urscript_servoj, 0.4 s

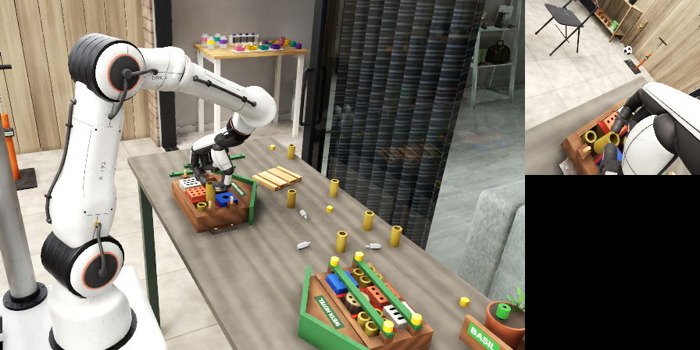R joints -22 9 108 15 83 -133, 428 289 114, 1 -1 -100, -42 91 -1, 8, tips 24 45 154, 25 85 156, 9 64 89, -14 60 80, -31 60 73. Torso joints 453. Base. Camera 16 -785 720, 42 79 -44, 89 -45 4
servoj([-0.3822, 0.1489, 1.8908, 0.2670, 1.4510, -2.3263])
rq_move(239)
set_thumb([0.024, 0.045, 0.154])
set_index([0.025, 0.085, 0.156])
set_middle([0.009, 0.064, 0.089])
set_ring([-0.014, 0.060, 0.080])
set_little([-0.031, 0.060, 0.073])
set_torso([0.453])
set_base([0.000, 0.000, 0.0000])

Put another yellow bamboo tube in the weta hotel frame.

servoj([-0.3859, 0.1772, 1.8755, 0.2633, 1.4548, -2.3520])
rq_move(255)
set_thumb([0.025, 0.052, 0.151])
set_index([0.026, 0.078, 0.153])
set_middle([0.009, 0.063, 0.090])
set_base([0.000, 0.000, -0.0001])
